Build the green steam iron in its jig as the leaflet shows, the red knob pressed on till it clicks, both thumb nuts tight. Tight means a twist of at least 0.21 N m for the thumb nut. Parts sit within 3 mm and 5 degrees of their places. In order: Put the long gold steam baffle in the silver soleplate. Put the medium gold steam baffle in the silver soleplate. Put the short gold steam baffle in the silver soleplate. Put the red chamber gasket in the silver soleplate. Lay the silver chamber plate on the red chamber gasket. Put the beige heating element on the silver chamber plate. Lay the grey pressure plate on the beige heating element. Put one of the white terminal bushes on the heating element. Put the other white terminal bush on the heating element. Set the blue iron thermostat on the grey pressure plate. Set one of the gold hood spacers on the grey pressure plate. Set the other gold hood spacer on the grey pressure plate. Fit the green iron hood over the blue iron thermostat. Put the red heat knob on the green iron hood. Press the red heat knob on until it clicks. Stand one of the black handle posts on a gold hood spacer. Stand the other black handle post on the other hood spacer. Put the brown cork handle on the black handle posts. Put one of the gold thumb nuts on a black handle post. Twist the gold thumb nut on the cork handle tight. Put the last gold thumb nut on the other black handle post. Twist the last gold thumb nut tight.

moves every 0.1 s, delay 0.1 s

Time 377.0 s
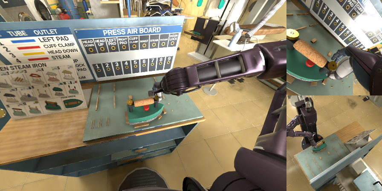C547 R519590330500600500479500598037t513515605i520564606m505564605r491534555l482533550e586522293 E494547

R500500500
R500500500
hold
hold
R498500497
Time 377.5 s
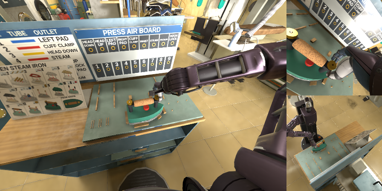C547 R519590330500600500479500598037t513515605i520564606m505564605r491534555l482533550e586522293 E494547

R490500490
R485500484
R504500490
R528500502m501497500e532521482
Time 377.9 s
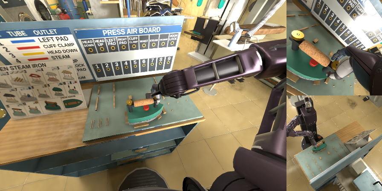C547 R517590327500600500479500598039t513515605i520564606m505568605r491534555l482533550e585521293 E494547

R530500517m501494500e530522485
R513500524
R480500516i499497499m500499500
R458500499
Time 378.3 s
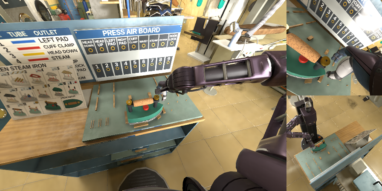C547 R521590334499600499479500598036t513515604i520564605m506563605r491534555l482533550e588526293 E494547

R465500482
R489499473t505504500m500501500
R522500482
R540499499e537509472
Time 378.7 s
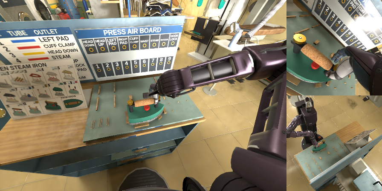C547 R517590327500600500479500598038t513514604i520563605m506567606r491534555l482533550e587525294 E494547

R532500517m499497499
R511500524i499496500m499496499
R479500516
R458500500
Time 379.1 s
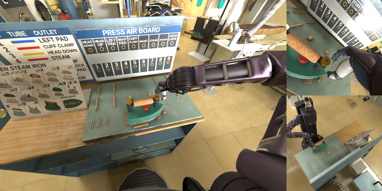C547 R521590334499600499479500598036t513515604i520564605m505564605r491534555l482533550e588526293 E494547

R466500482
R489499473501500500500
R521500482e523502483
R540499499t500501500
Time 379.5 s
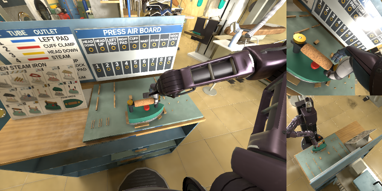C547 R517590327500600501479499598038t513514604i520564605m506567606r491534555l482533550e587525294 E494547

R532500517
R511501524
R478500516
R458500499
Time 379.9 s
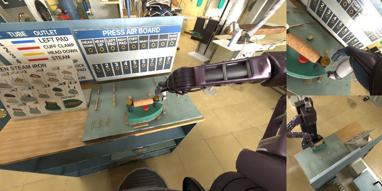C547 R521590334500600500479500598036t513515604i520564605m505564605r491534555l482533550e588527293 E494547

R466499481e475489515
R490499473e496492499
R521499482e523503483
R540500499e538512473
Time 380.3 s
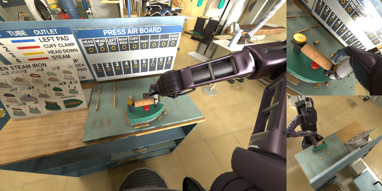C547 R517590327500600501479499598038t512515604i520564605m506567606r491534555l482533550e587524294 E494547

R532500517
R511501525
R479499516i499497500
R458500500i500499500
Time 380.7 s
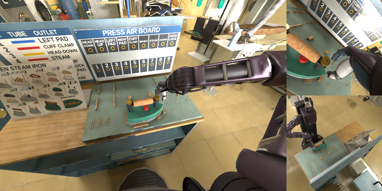C547 R521590334500600500479500598036t512515604i520564605m505564605r491534555l482533550e588526293 E494547

R466500481
R489500473
R521499482e523501482
R540499499
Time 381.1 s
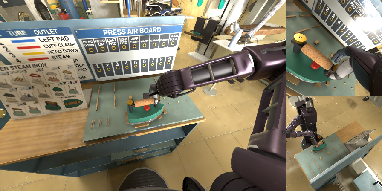C547 R517590327500600500479500598037t512515604i520563605m506566606r491534555l482533550e587524294 E494547

R532500517
R511501525
R479500516
R458500499
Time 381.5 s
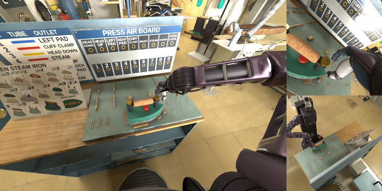C547 R521590334500600500479500598036t512515604i520564605m505564605r491534555l482533550e588526293 E494547

R466499481
R489499474e496494500
R521499482e523501482
R540500499
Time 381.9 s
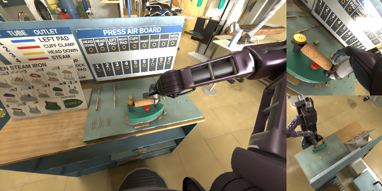C547 R517590327500600500479500598037t512515604i520563605m506566605r491534555l482533550e587524294 E494547

R532500517
R510501524
R479500516
R458500500
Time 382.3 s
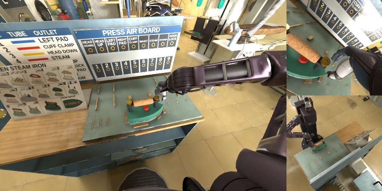C547 R521590334500600500479500598036t512515604i520564605m505564605r491534555l482533550e588526293 E494547

R467499482
R489499473t506505500e495494500
R521499482t502503500e523502482
R539500499e537510473
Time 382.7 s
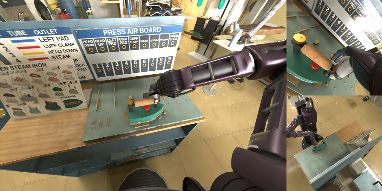C547 R517590327500600500479500598037t513515604i520563605m506566605r491534555l482533550e587524294 E494547

R532500517e526510482
R511501524
R479500516
R458500500
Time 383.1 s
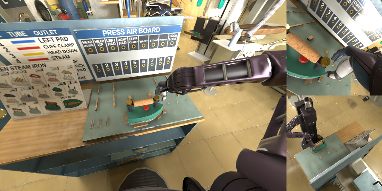C547 R521590334500600500479500598035t513516604i520564605m505564605r491534555l482533550e588526293 E494547

R467500481
R489499473
R520499483e523502483
R540499497e536509472
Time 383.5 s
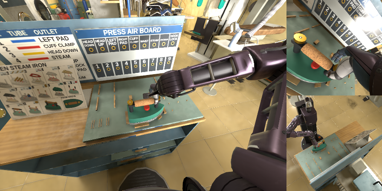C547 R517590327500600500479500598037t513515604i520563605m506566605r491534555l482533550e587524294 E494547

R533500503
R517501500
Ri499495500
hold
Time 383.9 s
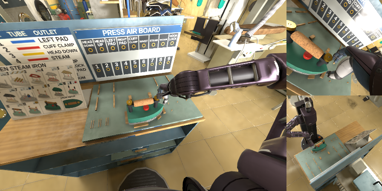C547 R525590328500600500479500598036t513515604i520564605m505564605r491534555l482533550e593527289 E494547

hold
hold
R497499513
R492499524i500501500
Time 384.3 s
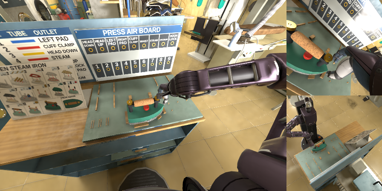C547 R525590329500600500479500598035t513515604i520563606m505564605r491534555l482533550e593527289 E494547

R474500517
R460500500
R468500481e475489515
R489499473t506505500
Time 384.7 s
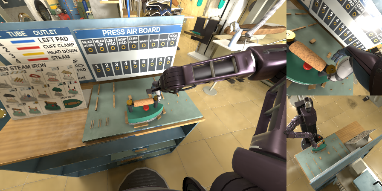C547 R514590331500600500479500598038t511513605i520564606m505564605r491534555l482533550e582524297 E494547

R520500482
R539499499
R532500517
R510500525i499496499
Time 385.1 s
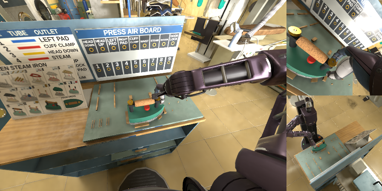C547 R524590330500600500479500598037t513515604i520566606m505564605r491534555l482533550e592527290 E494547

R479500516
R458500500i500499500e464487524
R467500481
R489499473
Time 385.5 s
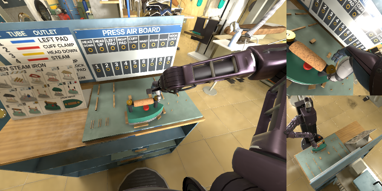C547 R514590331500600500479500598038t511513604i520563605m505564605r491534555l482533550e582523297 E494547

R521500482
R539499500t500501500
R532500517
R510500524
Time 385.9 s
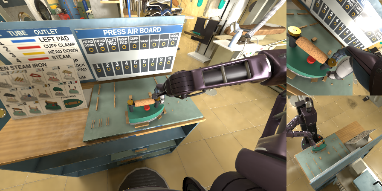C547 R524590330500600500479500598037t513515604i520565606m505564605r491534555l482533550e592527290 E494547

R479500516e477492517
R458500500
R467500481
R489499473t506505500
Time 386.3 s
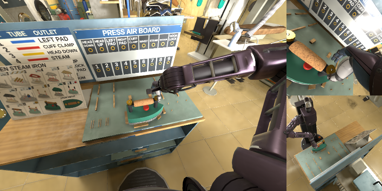C547 R514590331500600500479500598038t511513604i520563605m505564605r491534555l482533550e582524297 E494547

R521500482
R539499499
R532500517e526508481
R511501525
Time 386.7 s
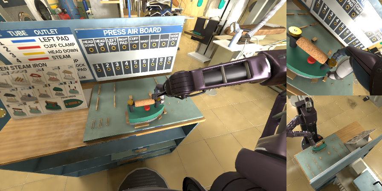C547 R524590329500600500479500598037t513515604i520565606m505564605r491534555l482533550e592527290 E494547

R479500516
R458500500
R466500481
R488499473
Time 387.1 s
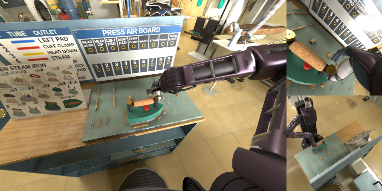C547 R514590331500600500479500598038t511513604i520563605m505564605r491534555l482533550e583524297 E494547

R521499482e524502482
R540499499e537508472
R532500517
R510501525
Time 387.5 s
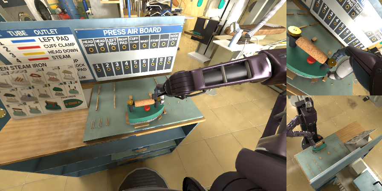C547 R524590330500600500479500598037t513515604i520565606m505564605r491534555l482533550e592526290 E494547

R478500516
R460499501
R476500490
R502499489500498500500
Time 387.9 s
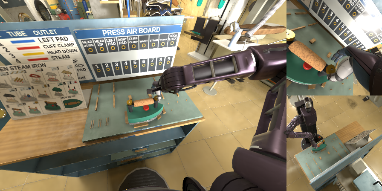C547 R515590332500600500479500598039t511512604i520563605m505564605r491534555l482533550e584524296 E494547

R514500492500487500500e524505483
R510500495500474500500
R502499498500466500500e523515485
R498499500500466500500
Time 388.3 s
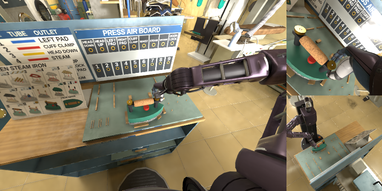C547 R519591330501600500452501588036t513515604i520563605m505564605r491534555l482533550e592527290 E494547

R497499501501477501500
hold
R499500499500498500500
hold
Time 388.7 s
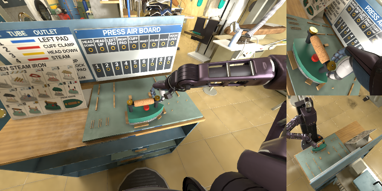C547 R519590330500600500435500576036t513515604i520563605m505564605r491534555l482533550e595530288 E494547

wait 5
R498500499
hold
hold
hold
Rt500511500i500490500m500490500
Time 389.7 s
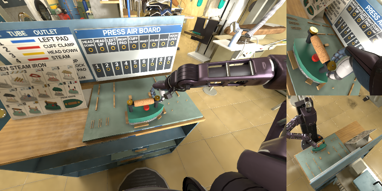C547 R519590330500600500436500576036t513515604i520563605m505564605r491534555l482533550e595530289 E494547

R498500498t500507499i500496499m500497499
Rt500502500i500496500m500497500
R499500499500503500500t500501500i500499500m500499500
R499500500500515500500t501513497i499492498m500493498r500500499l500500499
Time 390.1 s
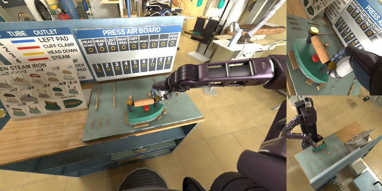C547 R519591330500600500436500577025t513520604i520557605m505558605r491534555l482533550e595530289 E494547

R499500499500528500500t502525492i498487496m499488496r500500497l500500498
R498500499500536500500t503525491i498486496m499487495l501500498
R498500499500539500500t505525490i498486496r500500498l501501498
R498499500500539500500t506518494i499490497m500491497r500500498l501501498e471486518
